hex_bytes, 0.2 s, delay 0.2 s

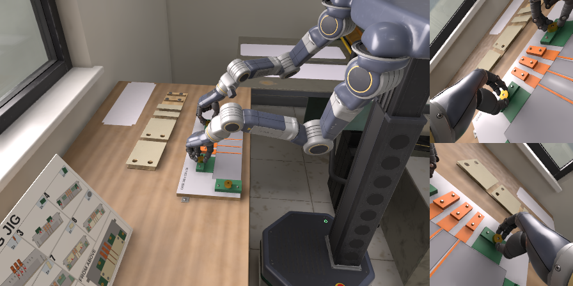R -21 712 1101, 1 100 0, -100 1 1, 14, tips 12 32 123, 24 63 125, 5 58 124, -10 43 56, -22 42 51. L -42 713 868, -1 100 -1, 87 0 -49, 14, tips 17 -33 124, 27 -63 126, 5 -60 125, -11 -43 56, -22 -42 51. Base. Camera 1578, 0 60 80, 100 -1 0

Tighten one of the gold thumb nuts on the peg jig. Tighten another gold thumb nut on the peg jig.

80980380180F7F3923FFB8147FC8018008008008008008008008008008008008007FC8058018177F3935FEC7EF800800800800800800800800800800800800800800800800800
